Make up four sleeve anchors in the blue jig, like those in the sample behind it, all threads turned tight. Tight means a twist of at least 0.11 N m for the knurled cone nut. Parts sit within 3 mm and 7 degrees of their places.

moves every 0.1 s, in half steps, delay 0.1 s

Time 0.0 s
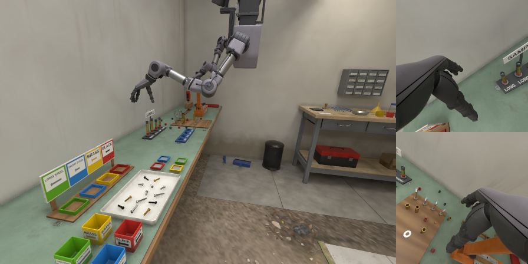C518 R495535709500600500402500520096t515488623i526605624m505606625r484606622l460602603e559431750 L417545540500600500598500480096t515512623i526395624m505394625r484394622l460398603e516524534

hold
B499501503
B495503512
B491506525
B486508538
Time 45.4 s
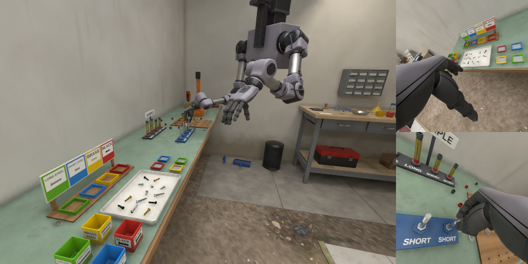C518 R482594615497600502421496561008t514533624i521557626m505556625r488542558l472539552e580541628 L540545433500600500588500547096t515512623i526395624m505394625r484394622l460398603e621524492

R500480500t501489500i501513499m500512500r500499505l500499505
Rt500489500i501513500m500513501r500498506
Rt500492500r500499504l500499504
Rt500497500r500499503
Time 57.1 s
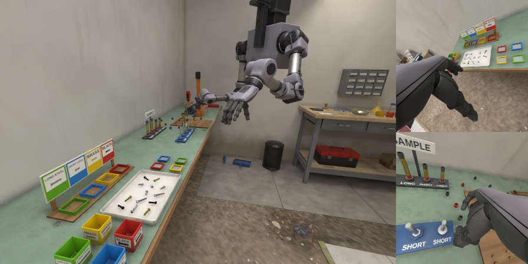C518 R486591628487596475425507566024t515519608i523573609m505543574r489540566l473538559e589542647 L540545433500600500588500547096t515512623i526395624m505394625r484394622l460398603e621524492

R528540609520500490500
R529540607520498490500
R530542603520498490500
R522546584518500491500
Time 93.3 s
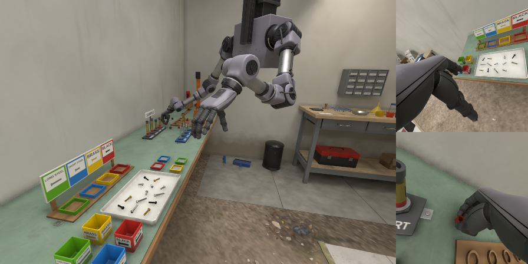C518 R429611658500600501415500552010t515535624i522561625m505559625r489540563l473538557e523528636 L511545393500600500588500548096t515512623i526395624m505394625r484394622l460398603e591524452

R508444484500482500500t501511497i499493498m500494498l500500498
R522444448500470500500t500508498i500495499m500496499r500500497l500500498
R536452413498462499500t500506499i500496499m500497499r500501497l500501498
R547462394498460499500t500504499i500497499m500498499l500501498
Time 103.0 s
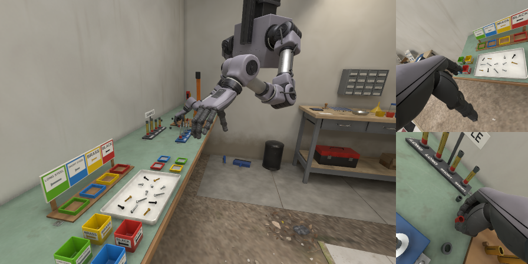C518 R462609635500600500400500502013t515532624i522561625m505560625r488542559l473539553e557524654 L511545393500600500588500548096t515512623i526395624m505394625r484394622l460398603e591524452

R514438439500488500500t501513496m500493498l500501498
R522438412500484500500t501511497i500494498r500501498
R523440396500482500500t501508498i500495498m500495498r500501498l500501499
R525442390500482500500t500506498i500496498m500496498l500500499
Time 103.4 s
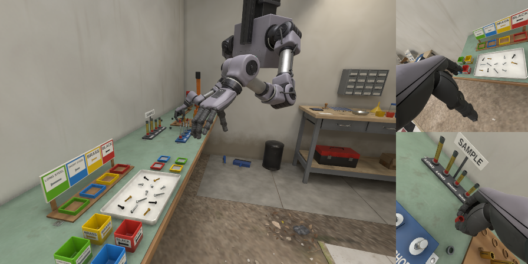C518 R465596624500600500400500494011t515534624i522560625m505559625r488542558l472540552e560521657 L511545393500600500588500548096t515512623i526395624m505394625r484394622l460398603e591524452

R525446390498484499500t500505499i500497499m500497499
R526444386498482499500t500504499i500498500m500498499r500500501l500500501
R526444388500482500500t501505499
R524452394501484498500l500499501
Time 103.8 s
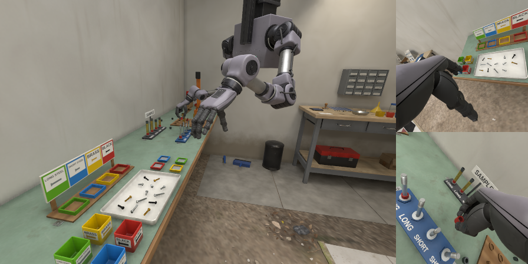C518 R470583600500600500402500481012t515532624i522560625m505559625r488543556l472540551e567531642 L511545393500600500588500548096t515512623i526395624m505394625r484394622l460398603e591524452

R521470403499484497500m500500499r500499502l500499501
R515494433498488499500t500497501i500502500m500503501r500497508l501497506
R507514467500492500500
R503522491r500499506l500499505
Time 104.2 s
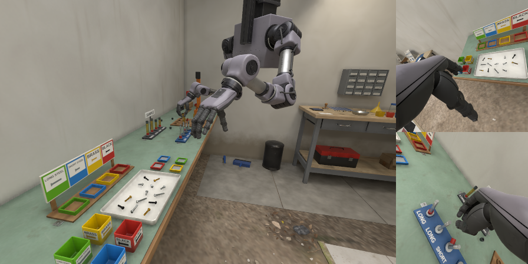C518 R475576580500600500404500471007t515537623i521559625m505558624r488541560l473538554e573539617 L511545392500600500588500548096t515512623i526395624m505394625r484394622l460398603e591524452

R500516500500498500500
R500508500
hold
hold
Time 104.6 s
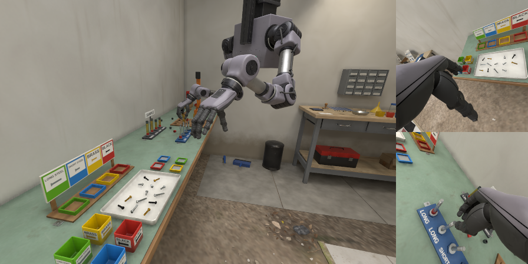C518 R475580579500600501405500469011t515534624i522560625m505560625r489540566l473537559e573539615 L511545393500600500588500548096t515512623i526395624m505394625r484394622l460398603e591524452

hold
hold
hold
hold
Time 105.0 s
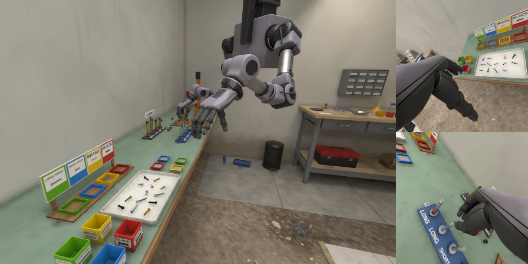C518 R475580579500600500405500469011t515534624i522560625m505560625r489540566l473537559e573539615 L511545393500600500588500548096t515512623i526395624m505394625r484394622l460398603e591524452

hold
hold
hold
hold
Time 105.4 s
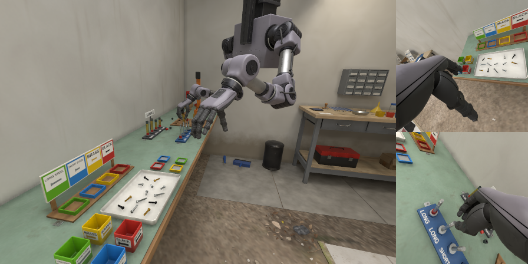C518 R475580579500600500405500469011t515534624i522560625m505560625r489540566l473537559e573539615 L511545393500600500588500548096t515512623i526395624m505394625r484394622l460398603e591524452

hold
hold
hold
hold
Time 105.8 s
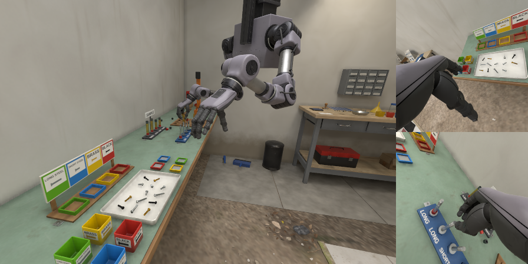C518 R475580579500600500405500469011t515534624i522560625m505560625r489540566l473537559e573539615 L511545393500600500588500548096t515512623i526395624m505394625r484394622l460398603e591524452

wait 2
Rt500498500i500502500m500502500
R500498500t500494500i500505500m500506500
R500496500t500491500i501508500m500509500
R500496500t500490500i501510500m500510500
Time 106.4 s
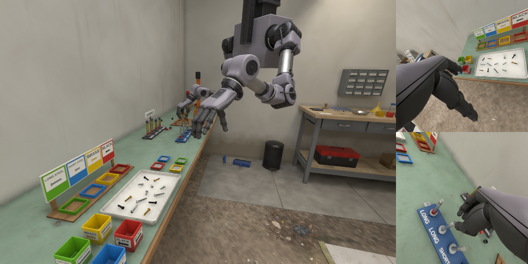C518 R475580579500600500405500469016t515532624i522562625m505562625r489540566l473537559e573539615 L511545393500600500588500548096t515512623i526395624m505394625r484394622l460398603e591524452

hold
hold
hold
Rt500499500
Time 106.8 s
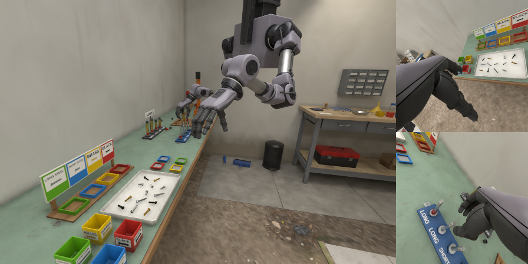C518 R475579579500600500405500469036t515522624i523572625m505572625r489540566l473537559e573539615 L511545393500600500588500548096t515512623i526395624m505394625r484394622l460398603e591524452

hold
Rt500496501i501505502m500496498
Rt500486502i502515503m500483487
Rt500475500i502522501m500473469
Rt500473498i502523498m500477461
Rt500480497i502517497m500489468
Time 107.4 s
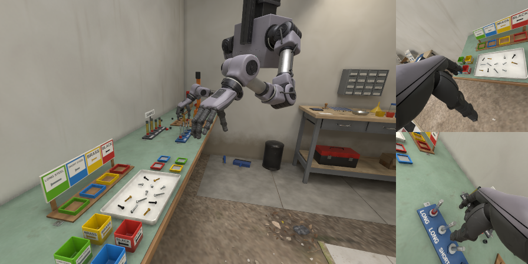C518 R475579579500600500405500469052t515503626i525592627m505549602r489540566l473537559e573539615 L511545393500600500588500548096t515512623i526395624m505394625r484394622l460398603e591524452

Rm500497483
Rm500499493
Rm500501495
hold
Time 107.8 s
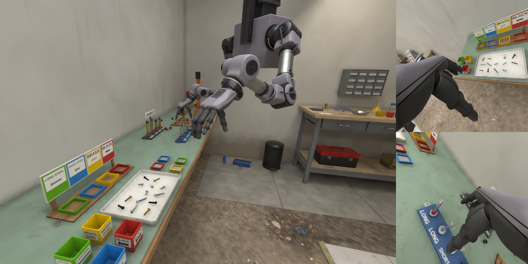C518 R475579579500600500405500469070t515488623i526604625m505542578r489540566l473537559e573539615 L511545393500600500588500548096t515512623i526395624m505394625r484394622l460398603e591524452

hold
B502499497
B509498487
B520496472
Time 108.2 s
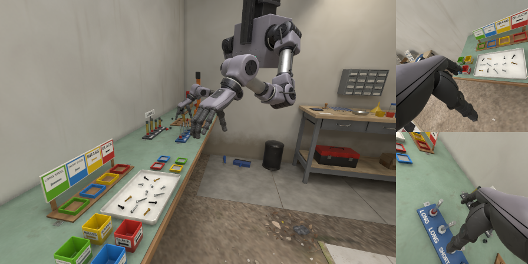C518 R475579579500600500405500469071t515488623i526604625m505544574r489540566l473537559e573539615 L510545393500600500588500547096t515512623i526395624m505394625r484394622l460398603e590524452

B531494457
B539492446
B545490437
B549488431
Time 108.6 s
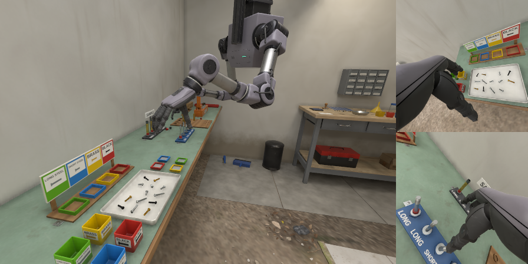C518 R465579591500600500402500483071t515488623i526604625m505544574r489540566l473537559e568539613 L474545402500600500594500535096t515512623i526395624m505394625r484394622l460398603e566524450

B552487427
B552487427
B549488431
B544490438
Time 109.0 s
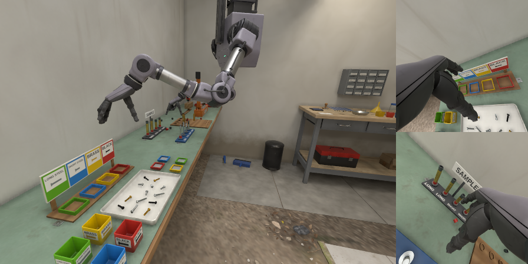C518 R453579613500600500400500504071t515488623i526604625m505544574r489540566l473537559e559539612 L420545426500600500599500514096t515512623i526395624m505394625r484394622l460398603e522524453

B539491446
B530493458
B521496471
B510498485
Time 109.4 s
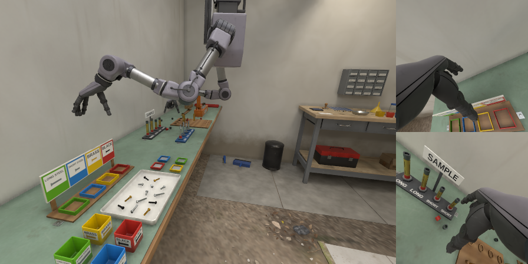C518 R447579629500600500402500519071t515488623i526604625m505544574r489540566l473537559e551539612 L387545449500600500600500499096t515512623i526395624m505394625r484394622l460398603e489524461

hold
hold
hold
hold
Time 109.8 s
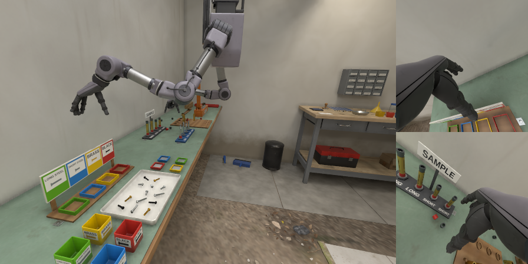C518 R448579630500600500402500521071t515488623i526604625m505544574r489540566l473537559e550539612 L385545451500600500600500497096t515512623i526395624m505394625r484394622l460398603e484524463

hold
hold
hold
R501496498500494500500t500506501i499496501
R501490496502486501500t500510501i499492501
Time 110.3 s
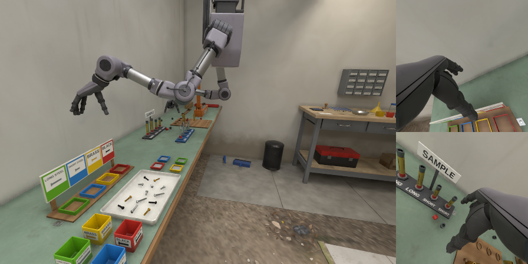C518 R447579630500600500402500521071t515488623i526604625m505544574r489540566l473537559e550539612 L385545451500600500600500497096t515512623i526395624m505394625r484394622l460398603e484524463

R499486496506472502500t500512501i499490501
R496486494506460500500t500511500i499490500
R492500491508450501500t500510500i499490500
R489514490509444503500t500510500i499490500
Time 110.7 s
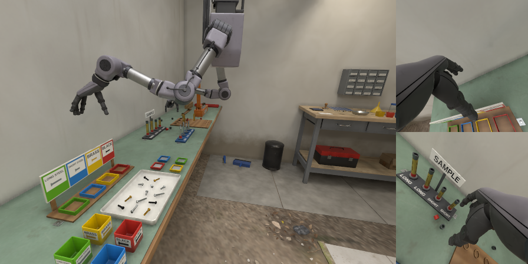C518 R447577629500600504400500501052t515501624i525593626m505544574r489540566l473537559e551539616 L385545451500600500600500497096t515512623i526395624m505394625r484394622l460398603e484524463

R491526489509444505500t500511500i499490500
R491526490507442504500t500511500i499490500
R492528491506442506500t500511500i499489500
R492526491506444508500t500501500i500496499
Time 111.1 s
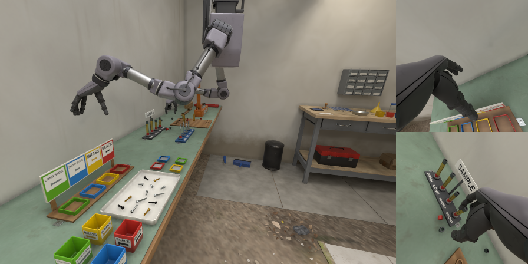C518 R445581627494599509408498460033t515514624i523580626m505544574r489540566l473537559e549538625 L385545451500600500600500497096t515512623i526395624m505394625r484394622l460398603e484524463

R492526491506442508500t501513498i499485497m500500498r500500498l500500499
R492526493506442508500t500498500i500497500m500499500r500501500l500500501
R492526493504442508500t500500501m500500501r500500501l500500501
R492528491503442510500t499498501m500500501r500500501
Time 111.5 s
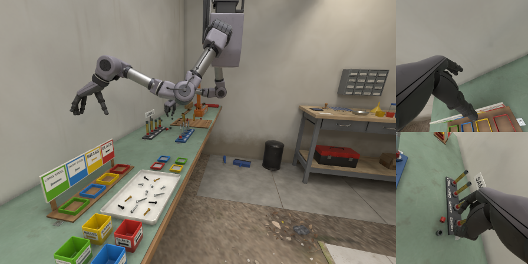C518 R443587625484598510434496425017t516524624i522567624m505544573r489540565l473537559e545537634 L385545451500600500600500497096t515512623i526395624m505394625r484394622l460398603e484524463

R492526493501444509500
R491526495501442509500
R491526495501440511500
R492528493499442510500
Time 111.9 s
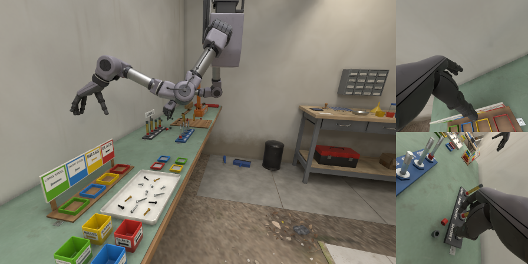C518 R441593623475597502472495404021t515521625i523571626m505544574r489540566l473537560e536537638 L385545451500600500600500497096t515512623i526395624m505394625r484394622l460398603e484524463

R491528495497442509500
R491526495497442509500
R491528497497442509500
R492530497495442509500
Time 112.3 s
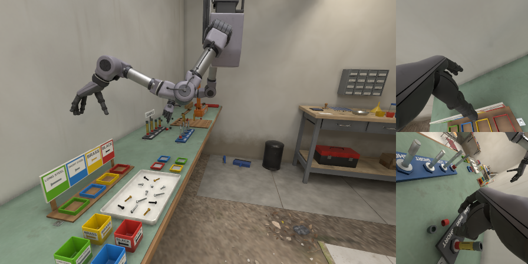C518 R439599622469594488516493402021t515521625i523571626m505544574r489540566l473537560e524537638 L385545451500600500600500497096t515512623i526395624m505394625r484394622l460398603e484524463

R494528500496446507500
R496524501496450507500
R498518499496462505500
R500514500497474503500
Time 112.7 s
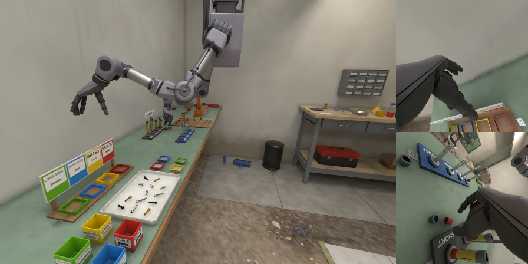C518 R437605621471592472554491416021t515521625i523571626m505544574r489540566l473537560e508536634 L385545451500600500600500497096t515512623i526395624m505394625r484394622l460398603e484524463

R500510500499486502500
R499506502500492500500
hold
hold
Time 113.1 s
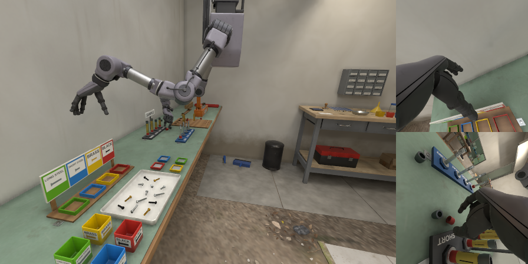C518 R438607621474591466565491425021t515521625i523571626m505544574r489540566l473537560e502535632 L385545451500600500600500497096t515512623i526395624m505394625r484394622l460398603e484524463

hold
R501514498t500503500i500498500
R501526498502498501500t500507500i499494500
R501530498t500510500i499491500
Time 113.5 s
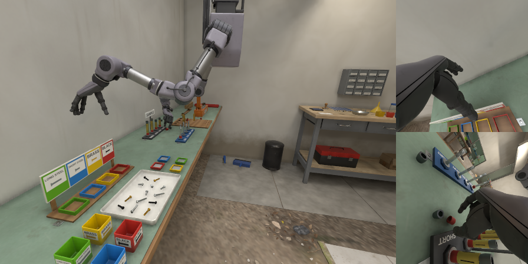C518 R438608621474591466565491425020t515522625i523571626m505544574r489540566l473537560e501535632 L385545451500600500600500497096t515512623i526395624m505394625r484394622l460398603e484524463

R500530500t500511500i499490500
R500518500t500505500i499494500
hold
R500502500t501507498i499491497m500500499r500500499l500500499
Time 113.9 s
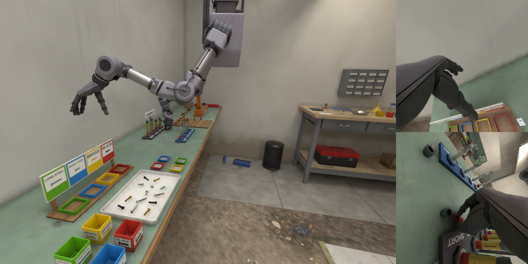C518 R438614621474591467566491426006t514532625i522562626m505544574r489540566l473537560e498534630 L385545451500600500600500497096t515512623i526395624m505394625r484394622l460398603e484524463

Rt502514495i499484494m500500497r500500497l500500497
Rt503519493i499481492
Rm500500497r500500497l500500497
R499500502t504519493i499481492m500500497r500500497l500500498
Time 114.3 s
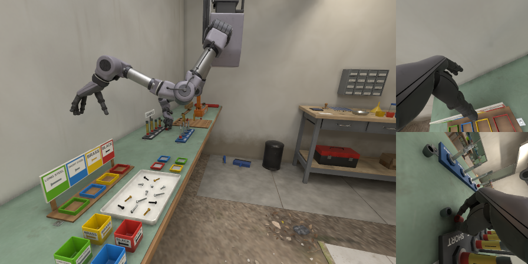C518 R438614620474591467566491426003t514533624i522560626m505544572r489540564l473537557e498534630 L385545451500600500600500497096t515512623i526395624m505394625r484394622l460398603e484524463

R499488502m500500497l500500498
R500474500501502498500m500500497r500500497l500500498
R501462498499510489500t504512496i499487495m500500497l500500498
R504456493501518477500t504507498i499491497m500500497r500501497l500501498
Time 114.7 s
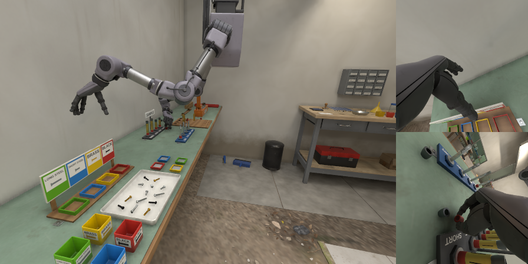C518 R438611621475591467566491425003t513534624i522560625m505544568r489540560l473537555e500535631 L385545451500600500600500497096t515512623i526395624m505394625r484394622l460398603e484524463

R512450485503528465500t504508498m500500497r500501497l500501498
R522446472504536457500t503510498m500500497l500501498
R533454465504538453500t503512497i499489496m500501498r500501499
R540462459503540448500t503515495i499487495l500501499
